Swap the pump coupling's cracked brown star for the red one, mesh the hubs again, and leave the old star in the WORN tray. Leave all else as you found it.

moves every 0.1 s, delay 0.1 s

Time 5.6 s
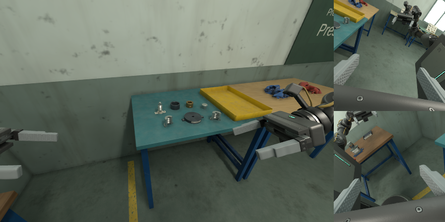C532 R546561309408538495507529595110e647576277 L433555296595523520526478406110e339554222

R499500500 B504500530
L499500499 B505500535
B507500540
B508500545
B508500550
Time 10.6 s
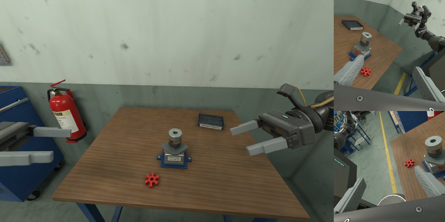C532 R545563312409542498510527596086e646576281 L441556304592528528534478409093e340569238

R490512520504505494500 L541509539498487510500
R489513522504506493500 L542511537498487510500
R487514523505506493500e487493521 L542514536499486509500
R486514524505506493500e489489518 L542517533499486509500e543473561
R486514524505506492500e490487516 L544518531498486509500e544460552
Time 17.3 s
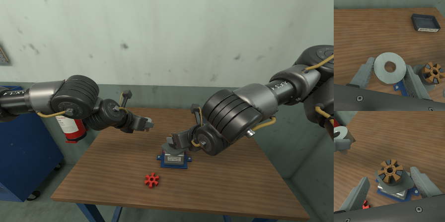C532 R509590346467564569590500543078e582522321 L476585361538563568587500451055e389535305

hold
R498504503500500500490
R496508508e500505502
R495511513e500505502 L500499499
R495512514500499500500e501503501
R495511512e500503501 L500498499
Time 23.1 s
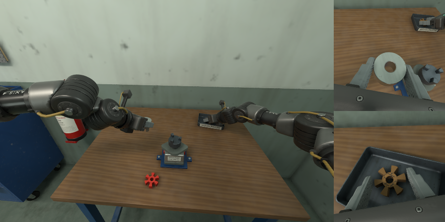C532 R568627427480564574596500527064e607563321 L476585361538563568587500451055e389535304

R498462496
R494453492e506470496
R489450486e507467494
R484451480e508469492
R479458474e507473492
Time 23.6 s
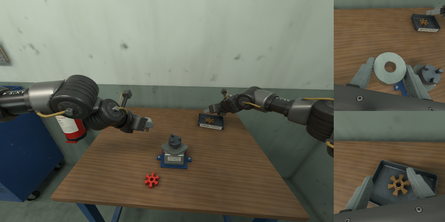C532 R565606423480564574596500526064e610551318 L476585361538563568587500451055e389535305

R475462469500500500519e506475492
R472468464e505478492
R470473462499499500500e501479494
R467478460
R466482458
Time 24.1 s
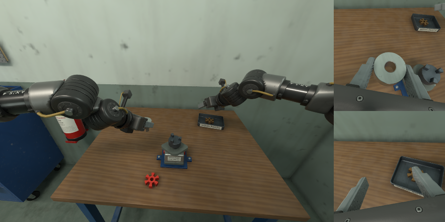C532 R552588406479564574596500527083e613539314 L476585361538563568587500451055e388535305

R465485457
R465488457
R465491457
R464492456e475476505
R464493456e470474505
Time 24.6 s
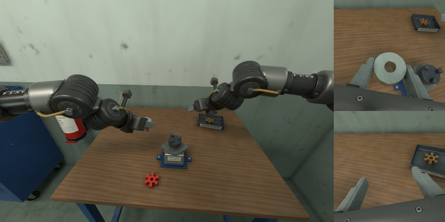C532 R535582384479564574596500527083e608530314 L476585361538563568587500451055e389535304

R464495455e465474505
R464497456e460468502
R464498456499499500500e452456494
R464501455499499499500e447454490
R465503455499499499500e442459487
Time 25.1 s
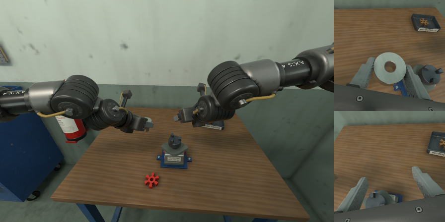C532 R516580361478564574596500528083e589513314 L476585361538563568587500451055e388535304

R466507455498498499500e439464484
R467511456e439473485
R469516457498498499500e437483486
R469520458498497499500e434485480
R472526460498497500500e433492481
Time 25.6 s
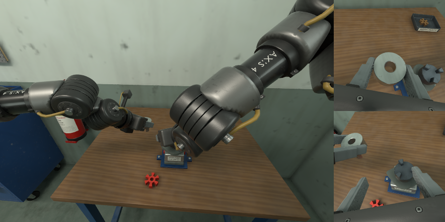C532 R499585339477566571595500531083e558497307 L476585361538563568587500451055e389535304

R475533462498496499500e434506486
R479539467498495499500e440519494
R483545472497495499500e444530499
R488547479497495499500e458545514
R492546484498495500500e470557525
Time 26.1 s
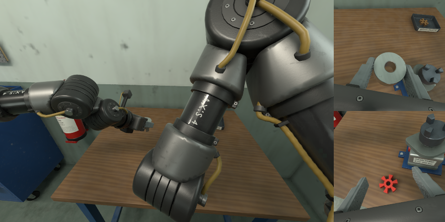C532 R488604322473569567592499538083e525502301 L476585361538563568587500451055e389535305

R496538489498496500500e483554525
R499526493e488536515
R499513496e492516505
R499504497500499500500
R500499499
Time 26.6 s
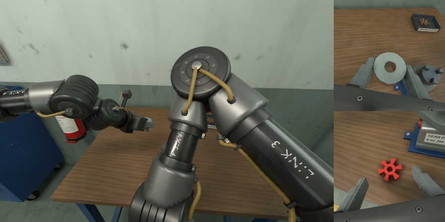C532 R486619317470571564591500542083e515523309 L476585361538563568587500451055e389535304

R501499500
hold
hold
R498505504500501500485e499501500
R496511510e499503500
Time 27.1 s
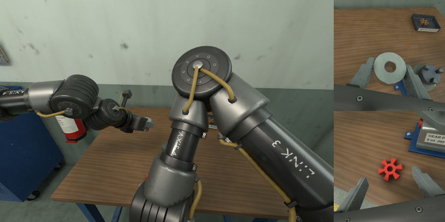C532 R486619318470571564590500543083e515523310 L476585361538563568587500451055e389535304

R494516515e504510507
R493518516
R494516514
R495512510500501500500
R497506505
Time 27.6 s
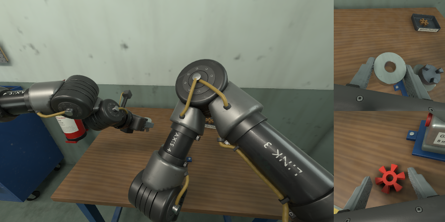C532 R483627325470571564591500542068e518529314 L476585361538563568587500451055e389535304

hold
R500499500
R501499500500500500486
hold
hold
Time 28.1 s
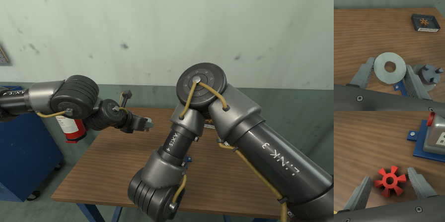C532 R482628326471571564591500541068e519531315 L476585361538563568587500451055e389535305

hold
R500498500
R500490500
R501478501
R504465503
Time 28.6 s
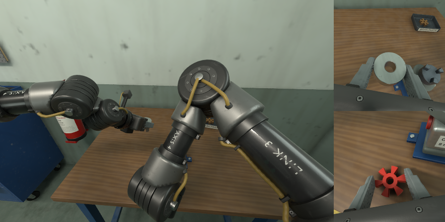C532 R482625326471571564591500541055e519529315 L476585361538563568587500451055e389535304

R507455507500499500500
R510450511
R513448514
R514450515e554465493
R515450517e555469491
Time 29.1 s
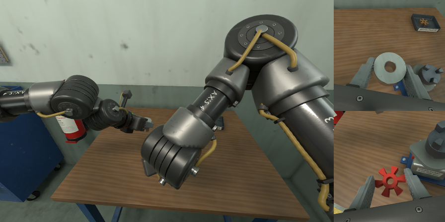C532 R487601331470571564591500542055e538511314 L476585361539563568587500451055e388535304

R518452519500499500500e557477491
R521457523
R526473530
R530491534500499500500
R527509531
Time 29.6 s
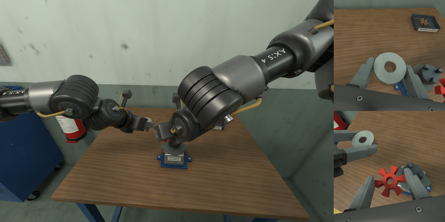C532 R499582345470571563590500543055e573504312 L476585361538563568587500451055e389535305

R522519525
R513522514
R506519506
R501512501
hold
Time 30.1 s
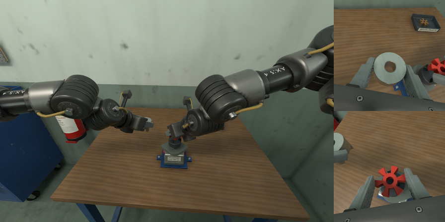C532 R506591353470571563590500544055e581513317 L476585361538563568587500451055e389535304

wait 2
R500501499
R500504499
R500506500
R500506500
R500507500e498502502
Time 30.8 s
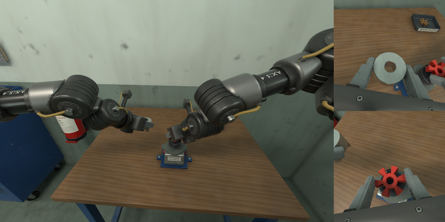C532 R506593353470571563590500544055e581515318 L476585361538563568587500451055e389535304

R500507499
R501507499
R501507499
R501504499500500501500
R500501499
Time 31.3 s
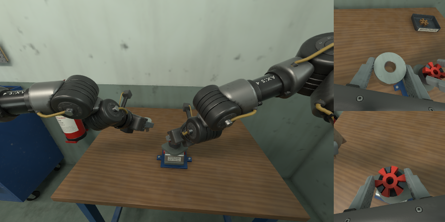C532 R506597353470571564590500544055e580517319 L476585361538563568587500451055e389535305

R500500499500500500500
hold
hold
R500500499500500500512
hold
hold
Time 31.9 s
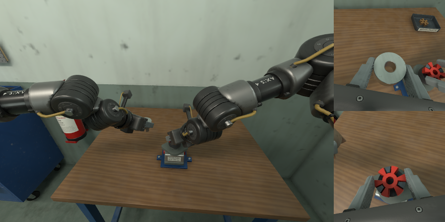C532 R506597353469571564590500544056e580517319 L476585361538563568587500451055e389535305

R500500499
hold
hold
R502495497
R504487492
R510478486500497501500
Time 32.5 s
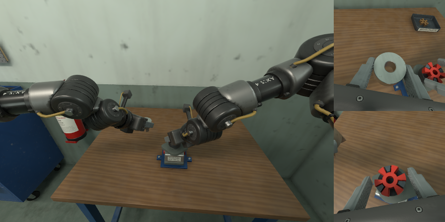C532 R506596352469571564590500544068e580517319 L476585361538563568587500451055e389535304

R516471482501492501500
R523468481502487501500 L507498497
R526470483502484502500 L518499495
R527472484502482502500 L532499491
R527473485502481502500e568519465 L545499488
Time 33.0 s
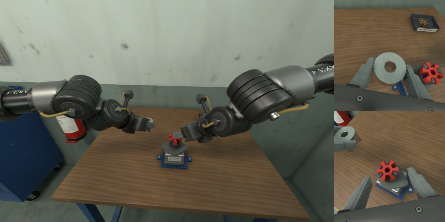C532 R516581344456568558580501560068e609516307 L480585360539563568587500451055e395534307

R526473485503482502500e561520463 L552499486
R525474485502482502500e553522464 L553499485
R520478487502485502500e540519470 L545502486
R515484491501489502500 L531506490
R508490495501493501500 L516507495
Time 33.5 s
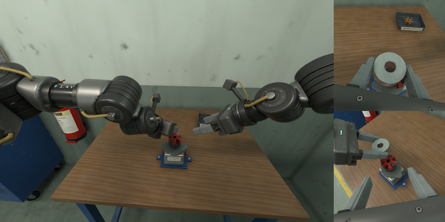C532 R528569337438564545559500581068e632525291 L504586353538563568587500451055e419529314

L504503498
L499500499
hold
hold
hold
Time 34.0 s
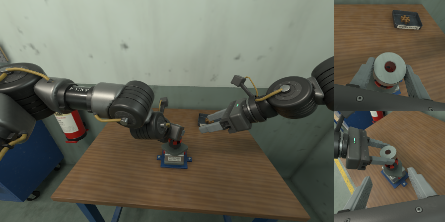C532 R530567336436564543556500583068e634526289 L507588353538563568587500451055e422530314

hold
L500502499
R500499499 L500506499
L500507500
L500506500
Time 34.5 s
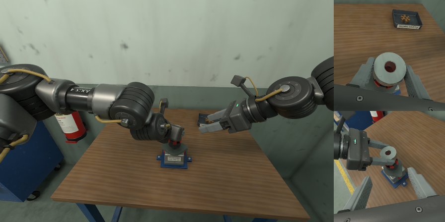C532 R530567336436564543556500583068e634526289 L507590353538563568587500451055e422532314

L499506500
L499507499
L500508500
L500506499
L500503499
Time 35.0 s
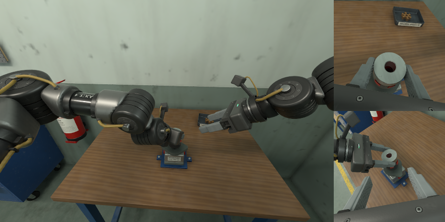C532 R530567336436564543556500583068e634526289 L507593353538563568587500451055e422534315

hold
hold
hold
L500502499500500500517
hold
hold
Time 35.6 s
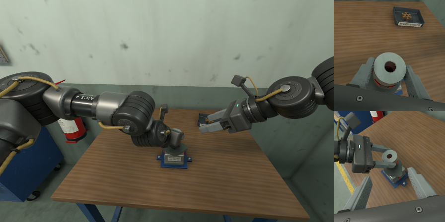C532 R530567336436564543556500583068e634526289 L507594353539562568587500451055e422535316

hold
hold
hold
L498495497
L495488492
L491477484
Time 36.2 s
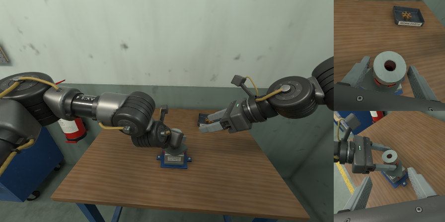C532 R530567336436564543556500583068e634526289 L507594352539562568587500451072e422535315

L487468477
L485462474e492452479
L485461474e491446473
L487466477e491455475
L490475483
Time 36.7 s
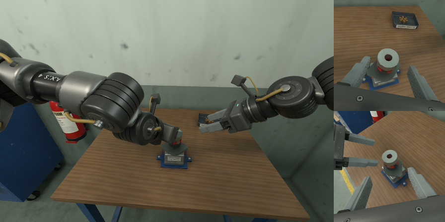C532 R530567336436564543556500583068e634526289 L501578342539562568587500451072e418516307

L493485490
hold
L500499499
hold
hold
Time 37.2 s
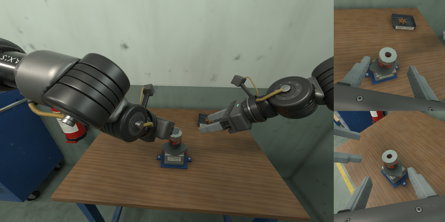C532 R530567336436564543556500583068e634526289 L498571337539562568587500451072e416508302

hold
hold
hold
hold
hold
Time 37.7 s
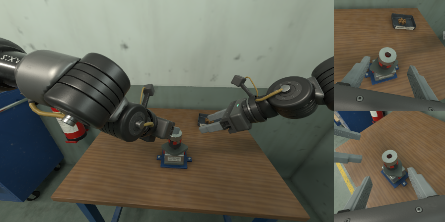C532 R530567336436564543556500583068e634526289 L498571337539562568587500451072e416508302

hold
hold
hold
